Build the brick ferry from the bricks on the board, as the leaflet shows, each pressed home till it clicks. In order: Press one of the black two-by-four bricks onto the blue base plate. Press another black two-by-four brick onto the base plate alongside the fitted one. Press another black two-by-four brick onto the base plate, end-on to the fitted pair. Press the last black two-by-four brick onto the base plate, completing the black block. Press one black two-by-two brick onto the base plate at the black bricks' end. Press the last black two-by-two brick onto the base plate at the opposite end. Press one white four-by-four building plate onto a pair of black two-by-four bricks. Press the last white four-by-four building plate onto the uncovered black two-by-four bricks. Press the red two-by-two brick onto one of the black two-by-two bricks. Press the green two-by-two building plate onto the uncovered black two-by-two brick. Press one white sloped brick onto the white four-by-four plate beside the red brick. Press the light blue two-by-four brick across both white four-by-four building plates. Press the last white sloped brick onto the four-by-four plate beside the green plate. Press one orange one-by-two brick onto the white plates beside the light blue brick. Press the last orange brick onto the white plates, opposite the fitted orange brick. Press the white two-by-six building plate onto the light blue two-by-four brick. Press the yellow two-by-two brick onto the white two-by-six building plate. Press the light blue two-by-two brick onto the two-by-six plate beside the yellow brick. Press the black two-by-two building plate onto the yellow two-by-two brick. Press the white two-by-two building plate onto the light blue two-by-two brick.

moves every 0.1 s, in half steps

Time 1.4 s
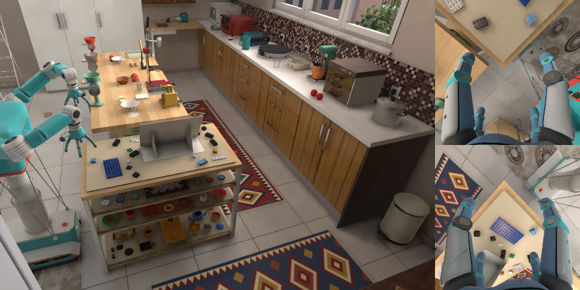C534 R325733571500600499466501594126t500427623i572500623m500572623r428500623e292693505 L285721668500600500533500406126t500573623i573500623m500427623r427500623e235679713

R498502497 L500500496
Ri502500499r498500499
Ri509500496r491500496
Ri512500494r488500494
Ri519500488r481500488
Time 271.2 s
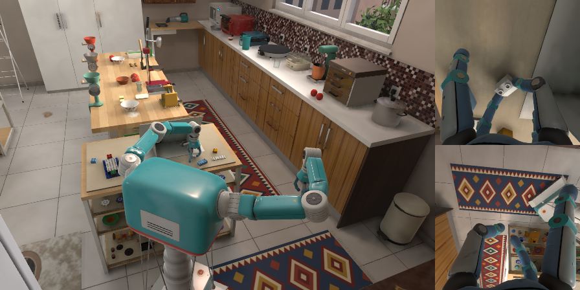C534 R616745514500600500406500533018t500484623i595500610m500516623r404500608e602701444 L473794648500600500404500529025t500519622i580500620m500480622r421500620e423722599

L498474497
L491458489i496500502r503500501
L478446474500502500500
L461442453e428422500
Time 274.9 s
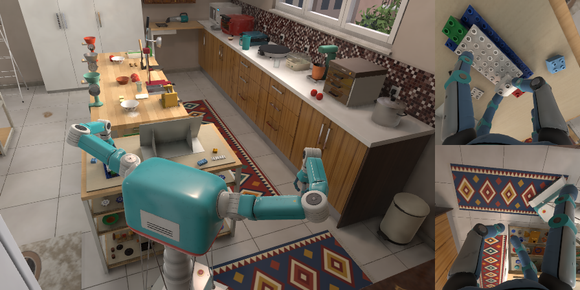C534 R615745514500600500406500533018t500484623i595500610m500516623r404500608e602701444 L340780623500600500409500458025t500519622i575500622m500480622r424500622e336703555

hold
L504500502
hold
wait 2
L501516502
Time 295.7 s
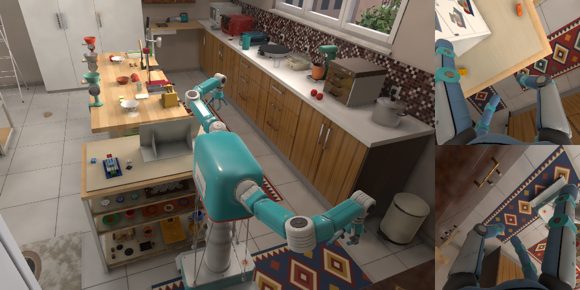C534 R642746442500600500463500593018t500484623i595500610m500516623r404500608e579700406 L507743726490599494444499583042t500528623i596500608m500472623r404500609e469702670

hold
R502504499
hold
hold
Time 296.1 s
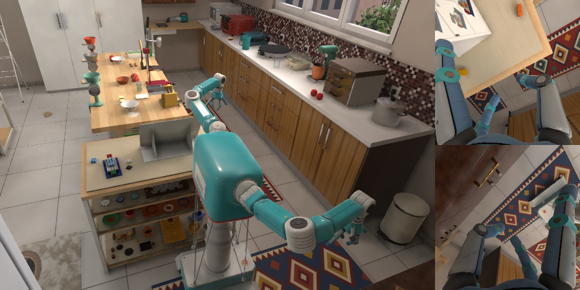C534 R642746442500600500463500593018t500484623i595500610m500516623r404500608e579700405 L507743726490599494444499583042t500528623i596500608m500472623r404500609e469702670

B500500500
L500500496 B496500500
B489500501
B480500500
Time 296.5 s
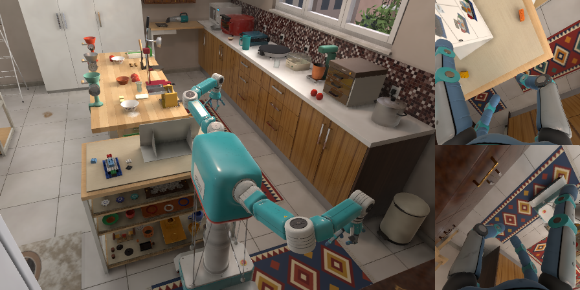C534 R641746442500600499462500592018t500484623i595500610m500516623r404500608e579700405 L502743725490599494443499582042t500528623i596500608m500472623r404500609e466702669

B471501496
L497498495 B462502495
B453502496
B446502498
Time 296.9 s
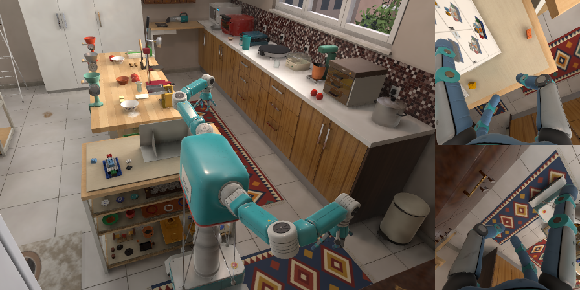C534 R624746437500600499461500592018t500484623i595500610m500516623r404500608e564700400 L484743719490599494443499582042t500528623i596500608m500472623r404500609e450702663

B441502500
B437502501
B433502503
B431501505
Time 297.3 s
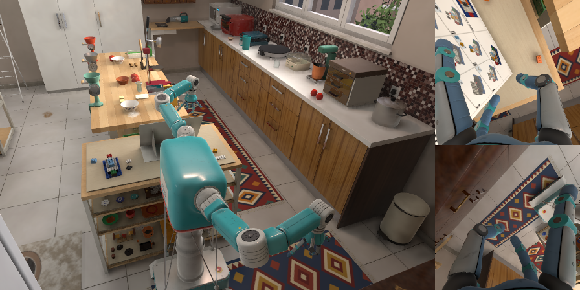C534 R597746428500600500462500592018t500484623i595500610m500516623r404500608e538700392 L458743710490599494443499582042t500528623i596500608m500472623r404500609e424702655

B430501507
B431501508
B434501509
B438500509
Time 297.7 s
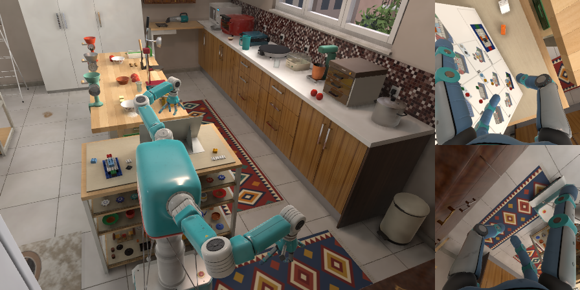C534 R570746420500600500461500592018t500484623i595500610m500516623r404500608e511700383 L428743700491599494442499581042t500528623i596500608m500472623r404500609e395702645

B443500508
B450501506
B457501506
B465500506
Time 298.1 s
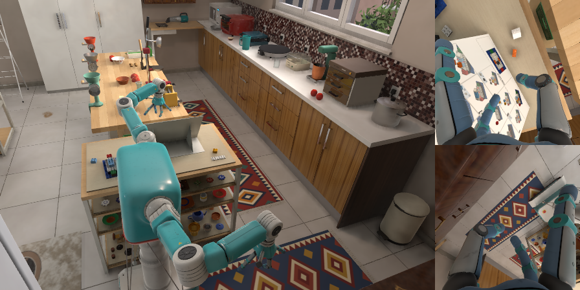C534 R550745413500600500460500592018t500484623i595500610m500516623r404500608e491700376 L406742693491599494441499581042t500528623i596500608m500472623r404500609e373702637

B475500507
B484500507
hold
hold
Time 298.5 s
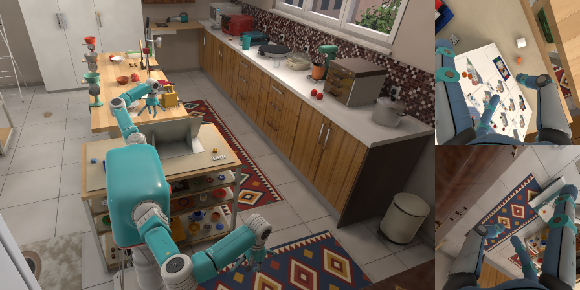C534 R543745410501600500460500592018t500484623i595500610m500516623r404500608e488704373 L399742689492599494441500581042t500528623i596500608m500472623r404500609e368702636

hold
hold
R512498500
hold
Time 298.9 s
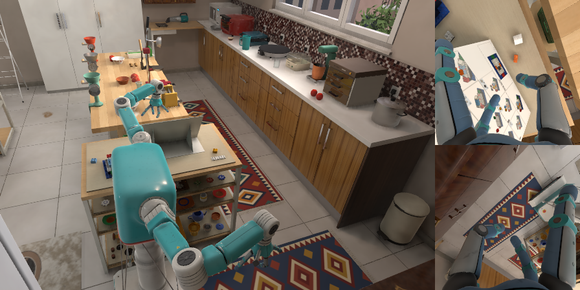C534 R550746415499600499459500591018t500484623i595500610m500516623r404500608e489705374 L403744693490599493440500580042t500528623i596500608m500472623r404500609e367702636

R481496476
R484498484
hold
hold
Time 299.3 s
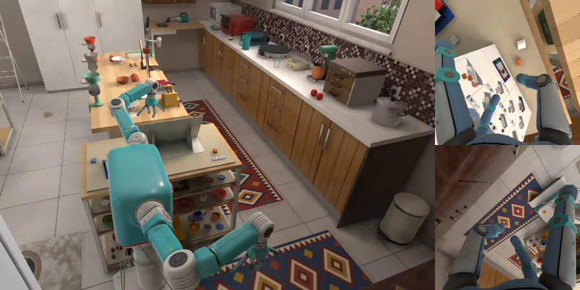C534 R546745412501600500459500591018t500484623i595500610m500516623r404500608e488702374 L398742690492599494440500580042t500528623i596500608m500472623r404500609e365702634

R513504506 L508514507499504503500 B500500500
L497528506499510503500
R502500496 L481546504499516503500
L467558499498520501500
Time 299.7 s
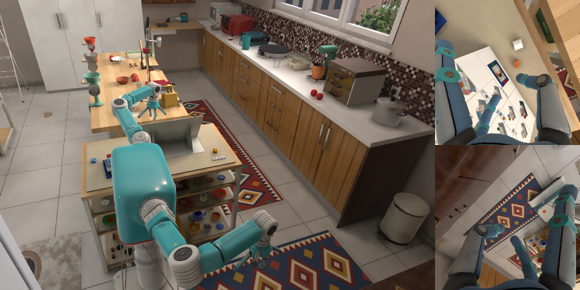C534 R548746413500600500459500591018t500484623i595500610m500516623r404500608e487701374 L397750693488599494447499585042t500528623i596500608m500472623r404500609e364702634

L462568502499522503500
L470576513498522504500
L475578517498522504500e513510514
L475576517499522505500e515512514
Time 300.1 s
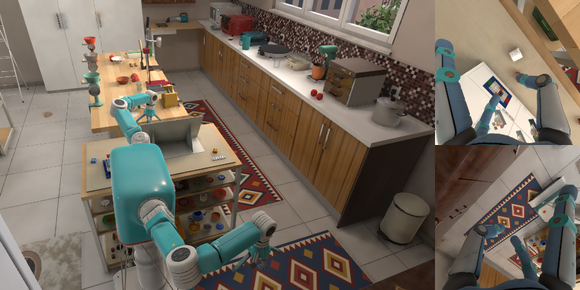C534 R547746413500600500459500591018t500484623i595500610m500516623r404500608e486700374 L390767696485599494462500593042t500528623i596500608m500472623r404500609e363703634

L468572512499522505500e521508516
L466570508500522504500e525506520
L474562511500522504500
L480548509498522504500
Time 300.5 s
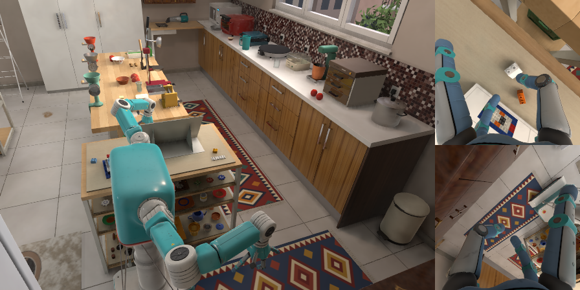C534 R547745413500600500459500591018t500484623i595500610m500516623r404500608e486699374 L383782699481598496478499598042t500528623i596500608m500472623r404500609e366704636

L488530503498518504500
L492516498499510503500
L499508494500504500500
L503502494500502500500
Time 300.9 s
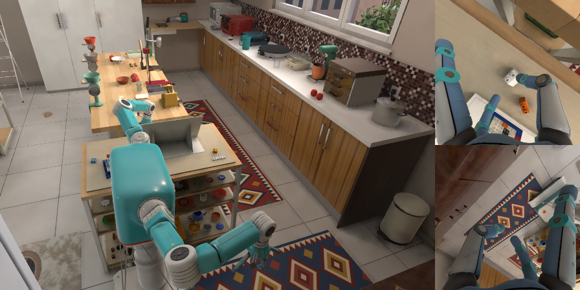C534 R547745413500600500459500591018t500484623i595500610m500516623r404500608e486699374 L381785700480598497485500599042t500528623i596500608m500472623r404500609e368705637

hold
hold
L503502494e526494513
L504508495e531494517
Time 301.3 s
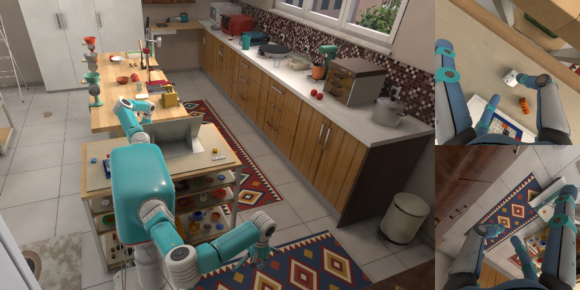C534 R547745413500600500459500591018t500484623i595500610m500516623r404500608e486700374 L380786700479598497485500599042t500528623i596500608m500472623r404500609e369704637

L505518497e535500521
L506522499e539502524
L502524496498502501500
L504522495
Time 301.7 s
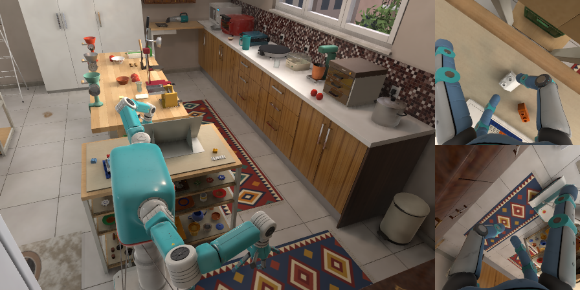C534 R547745413500600500459500591018t500484623i595500610m500516623r404500608e486699374 L381791701479598497486500599042t500528623i596500608m500472623r404500609e373703639

L506520494
L505516493
L502508492
L504504491
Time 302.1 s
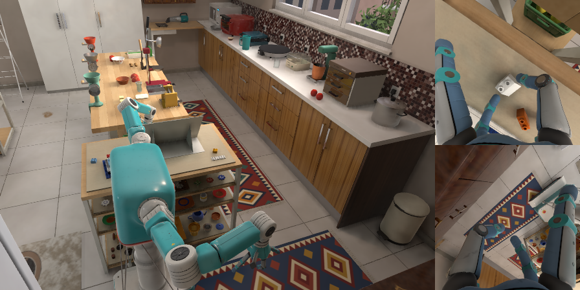C534 R547745413500600500459500591018t500484623i595500610m500516623r404500608e486699374 L381794702479598497486500599042t500528623i596500608m500472623r404500609e375704641

L504500491
hold
Lt500496500m500504500
Lt500488500m500511500
